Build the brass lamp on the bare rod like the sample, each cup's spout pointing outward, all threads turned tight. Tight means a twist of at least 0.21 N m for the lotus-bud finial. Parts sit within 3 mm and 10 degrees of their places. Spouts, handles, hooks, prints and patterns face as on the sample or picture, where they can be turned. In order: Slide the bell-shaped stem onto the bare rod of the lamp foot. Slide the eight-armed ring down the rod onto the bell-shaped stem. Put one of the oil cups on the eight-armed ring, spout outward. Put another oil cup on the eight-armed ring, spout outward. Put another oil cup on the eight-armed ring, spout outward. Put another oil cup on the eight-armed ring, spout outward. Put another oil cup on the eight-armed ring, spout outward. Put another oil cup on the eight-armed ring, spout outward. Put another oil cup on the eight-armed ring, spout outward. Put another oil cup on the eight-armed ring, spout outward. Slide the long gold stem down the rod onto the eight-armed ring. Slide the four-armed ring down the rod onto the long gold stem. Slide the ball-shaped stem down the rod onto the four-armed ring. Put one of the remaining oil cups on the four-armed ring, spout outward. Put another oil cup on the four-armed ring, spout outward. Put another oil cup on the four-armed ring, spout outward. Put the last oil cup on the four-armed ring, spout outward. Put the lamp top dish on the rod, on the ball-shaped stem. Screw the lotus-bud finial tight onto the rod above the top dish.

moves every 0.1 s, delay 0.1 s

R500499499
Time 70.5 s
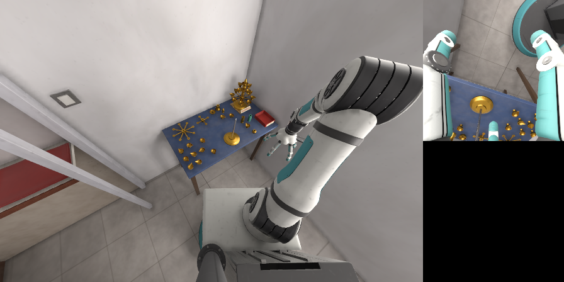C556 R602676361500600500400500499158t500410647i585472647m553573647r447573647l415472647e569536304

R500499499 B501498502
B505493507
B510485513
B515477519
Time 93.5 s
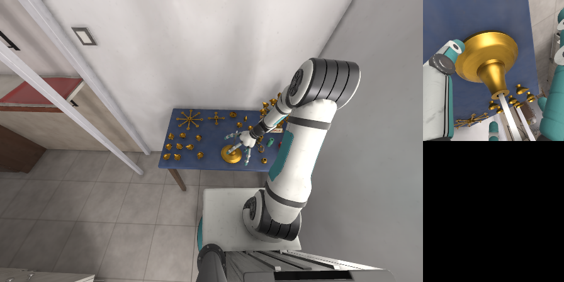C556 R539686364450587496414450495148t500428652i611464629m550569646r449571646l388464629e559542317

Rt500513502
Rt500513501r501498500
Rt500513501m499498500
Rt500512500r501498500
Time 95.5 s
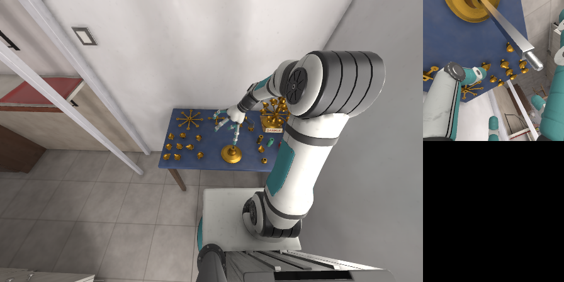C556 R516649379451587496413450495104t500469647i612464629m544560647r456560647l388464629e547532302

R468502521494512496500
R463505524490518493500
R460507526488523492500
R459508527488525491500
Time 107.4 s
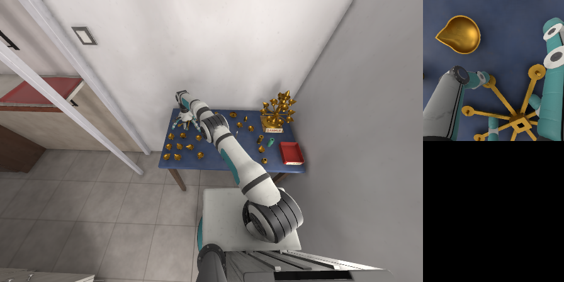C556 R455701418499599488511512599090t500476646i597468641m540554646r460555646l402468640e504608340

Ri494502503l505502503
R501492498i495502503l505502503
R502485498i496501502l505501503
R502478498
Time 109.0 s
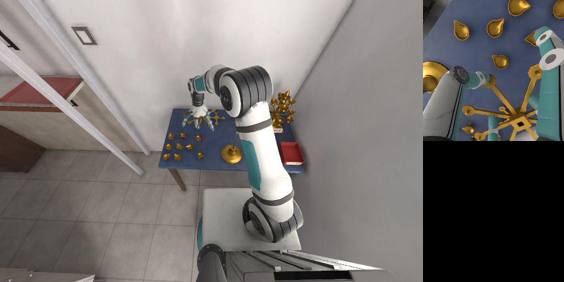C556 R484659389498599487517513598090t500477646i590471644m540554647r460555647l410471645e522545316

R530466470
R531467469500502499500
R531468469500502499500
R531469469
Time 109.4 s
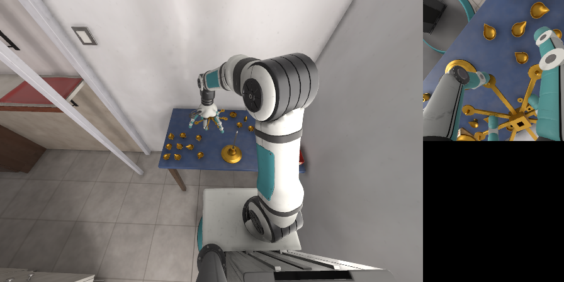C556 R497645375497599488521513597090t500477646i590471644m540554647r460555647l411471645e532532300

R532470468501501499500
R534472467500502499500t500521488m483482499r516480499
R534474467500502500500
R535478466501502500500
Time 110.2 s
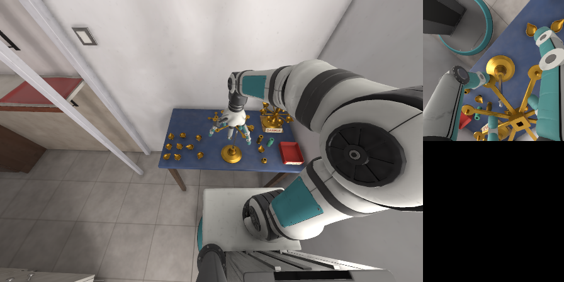C556 R525630347496599488525513596090t500477646i590471644m539555647r459555647l411471645e546523265

R512507489500501499500
R506506496
hold
R501499500
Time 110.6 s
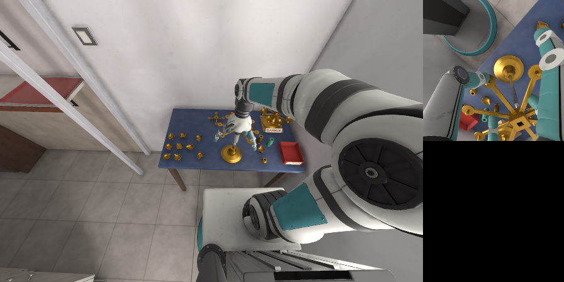C556 R529632344497599487526513596090t500477646i590471644m539554647r460555647l411471645e546523263

R500498499502500500500
R501498499
hold
R500502500502501499500
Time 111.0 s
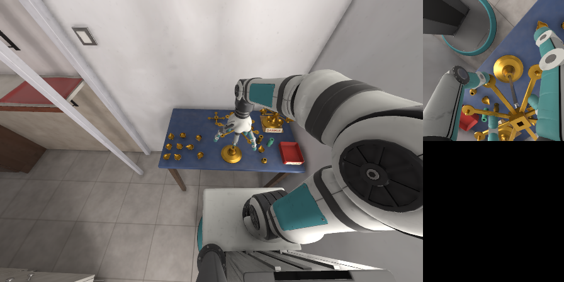C556 R529632344497599488526513596090t500476646i590471644m539554647r460555647l411471645e546523263

R499507501504502499500
R499510500504502499500
R500510500
R501511500
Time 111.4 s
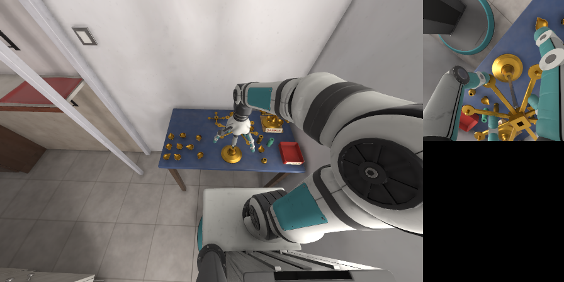C556 R528637344498600491528509595090t500476646i590471644m539554647r460555647l411471645e546523264

R501511499
R501511499
R501511499
R501514500
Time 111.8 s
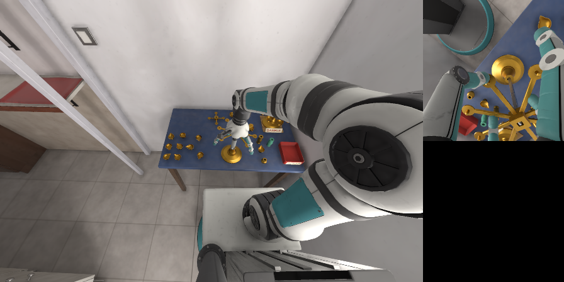C556 R528643344498600491528510595090t500476646i590471644m539554647r460555647l411471645e545523268

R501519500
R501525499
R501530499
R501533499
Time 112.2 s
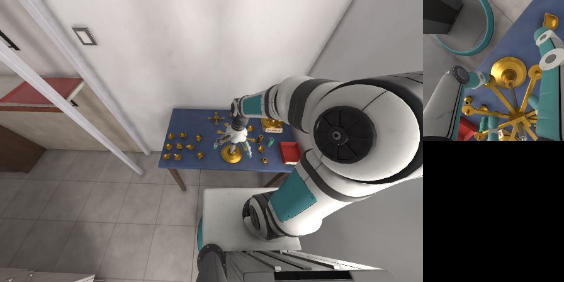C556 R528655344498600491528510595090t500476646i590471644m539554647r460555647l411471645e544524276

R501533499
R501532500
R501532499
R501529499
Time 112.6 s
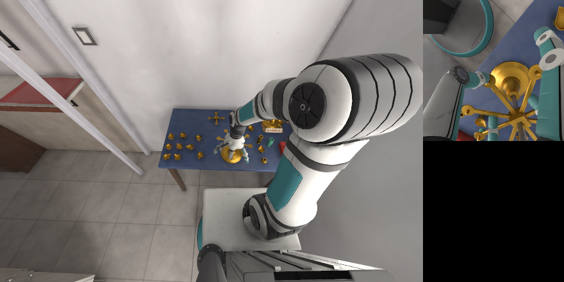C556 R528670344498600491528510595090t500476646i590471644m539554647r460555647l411471645e541527290

R501524499
R501517499
R501511499
R501504499
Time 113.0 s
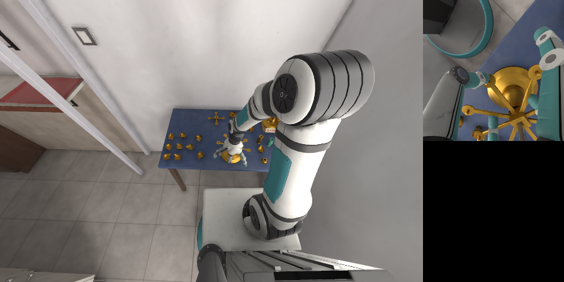C556 R528679344498600491528510595090t500476646i590471644m539554647r460555647l411471645e540530298

R501500499
hold
hold
Rt500510495i504499498m497497501r504496501l495498497
Rt500490499i511497493m505507499r496506500l492497495
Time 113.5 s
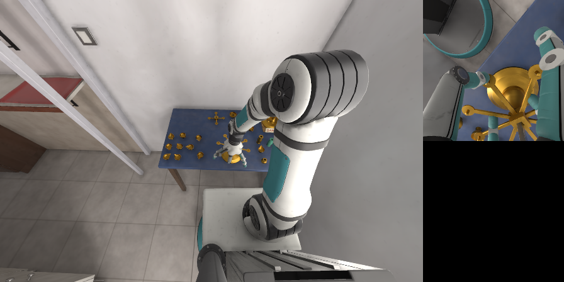C556 R528680344498600491528509595090t500476646i590471644m539554647r460555647l410471645e540530298

Rt500492498i513496493m506509499r495506500l490497494
Rt500491498i512496492m507510498r495507499l490497494
R501500499500500500500t500496501i510497493m502503500r499502500l491497493
Rt500500502i507498494m499498500r501499500l492497494
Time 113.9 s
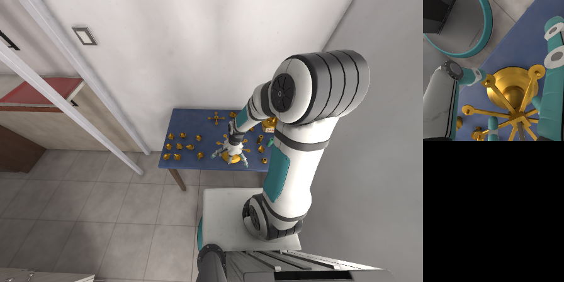C556 R528680344498600492528509596109t500468644i603466636m546564646r455562647l399467638e540530298

Ri507498494m497496501l493498494
Rt500502501l493498494
Rr501499500
Rl497499497
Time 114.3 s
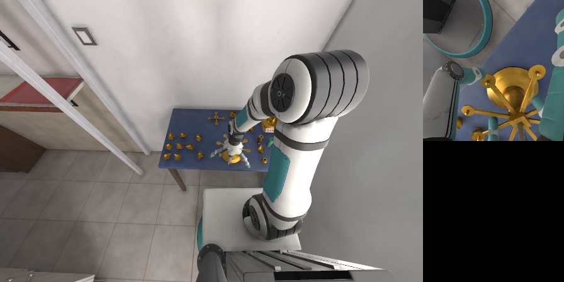C556 R528680344498600491528509595104t500469646i611464630m544560647r456560647l391465631e539530298

Rm500499500
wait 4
R501500500
hold
hold
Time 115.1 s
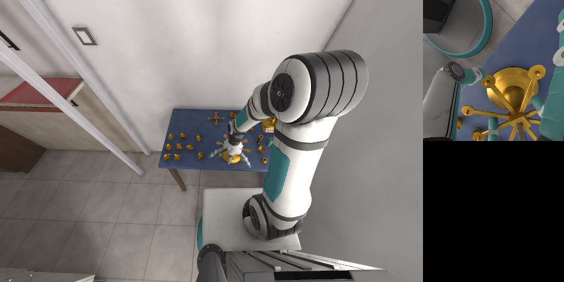C556 R528680344498600491528509595103t500469646i611464630m544560647r457560647l389464630e539530298

hold
R501494499
R501489498
R501486496
R500485496
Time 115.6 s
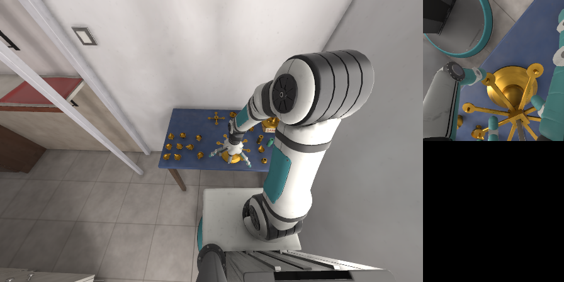C556 R528677344498600491528509595103t500469646i611464630m544560647r457560647l389464630e540528294

R500487496
R500490496
hold
hold
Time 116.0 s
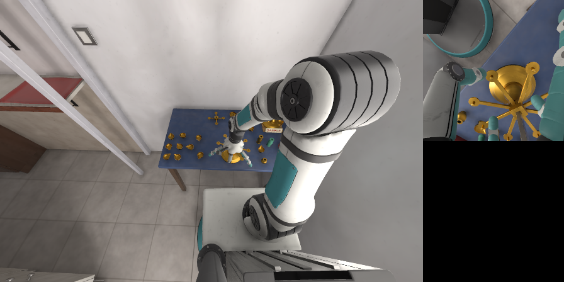C556 R527672343498600492528509596103t500469646i611464630m544559647r457560647l389464630e541527290

hold
hold
R501499499
Rt500492504i497501503m501502501r499502501l503501503
Rt500477506i488503509m504506501r496506501l511503509
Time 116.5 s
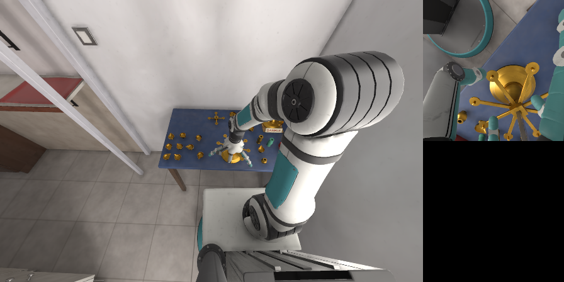C556 R527672343498600491528509595103t500469646i611464630m544560647r457560647l389464630e541527290

Rt500455503i480506514m507510500r493510500l520506514
Rt500459499i478507513m507510499r493510499l522507513
Rt500467495i484505509m505507499r495507499l516505509
Rt500482495
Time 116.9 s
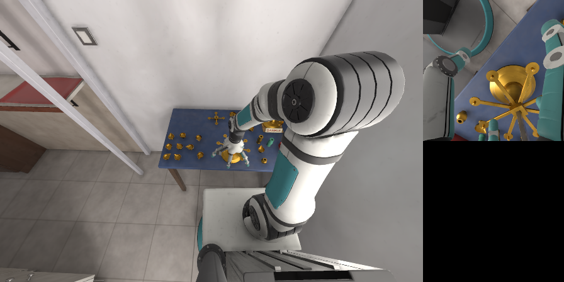C556 R527672343498600491528509595152t500423651i591470644m551571647r449571647l409470644e541527290

hold
hold
R493498498500499500500t500504499i498501500m498498500r501498500l503501500
R484496497500498500500t500508500i495502500m496495500r504495500l506502500
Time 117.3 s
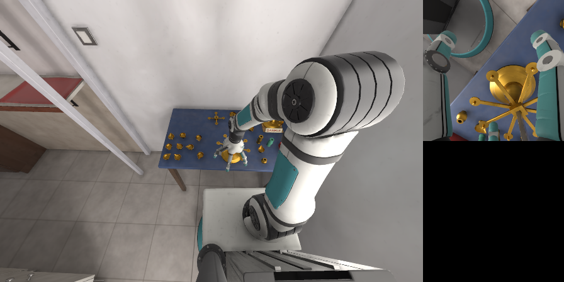C556 R527672342498600491528509596158t500410647i585472647m553573646r447573646l414472646e540527290

R474494497500496500500t500510500i492503500m495493500r505493500l508503500
R466493497501495500500t500510500i491503500m494492500r506492500l509503500
R460493498501495500500t500508500i490503500m494492500r506492500l509503500
R457494499500495500500t500506500i490503500m494492500r506491500l510503500
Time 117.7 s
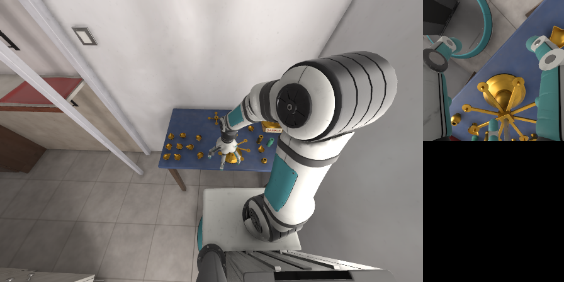C556 R514670342499600492522508597140t500423647i575476647m546564647r454564647l425476647e536527288

R457496502500494500500t500504500i490503500m494491500r506491500l510503500
R458497505501494500500t500505500i490503500m494491500r506491500l511503500
R458499509501494500500t500506500i489504500m493491500r507491500l511504500
R459500512501494500500t500507500i489504500m493491500r507491500l511504500
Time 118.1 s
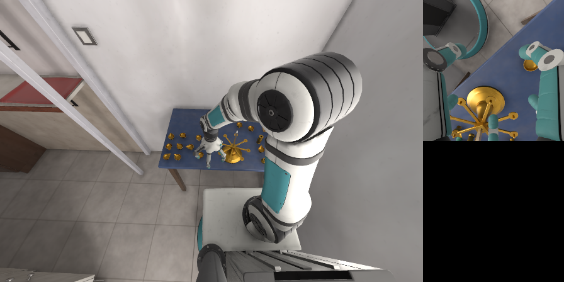C556 R495668343501600493514507599118t500430647i563479647m539553647r461553647l437479647e528529292

R460502515500494500500t500507500i489504500m493491500r507491500l511504500
R461503517500494500500t500508500i489503500m493490500r507491500l511503500
R462505520501494499500t500509500i489503500m493490500r507490500l511503500
R464506522501494500500t500509500i494502500m497495500r503495500l505502500
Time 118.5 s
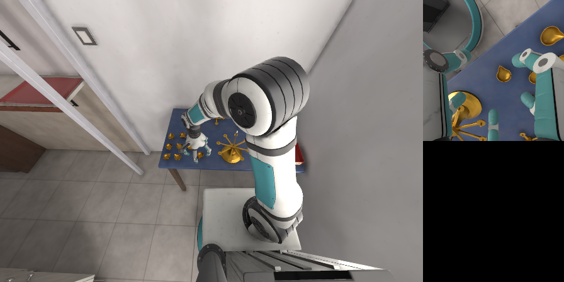C556 R477670351503600494505506600094t500440647i550484647m530542647r469542647l450484647e518536299

R466507524501494500500t500509500i495502500m497496500r503496500l505502500
R468508527501494500500t500509500i496502500m498497500r502497500l504502500
R469510528501494500500t500505500
R471510529501495500500t500505500
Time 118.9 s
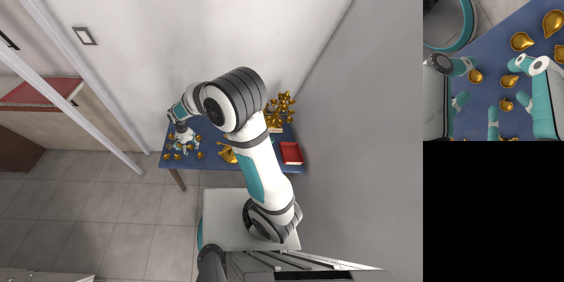C556 R461674362505600495495506600077t500451647i543486647m527537647r473537647l457486647e508546308

R471510529501495499500t500503499i495501499m497497499r503497499l504501499
R471511530501494499500t500509498i488504497m492490497r508490497l512504497
R471511530501494500500t500502500i500499500m501500500r500500501l500499500
R471510529501494500500i504499501m503503501r498503501l496499501
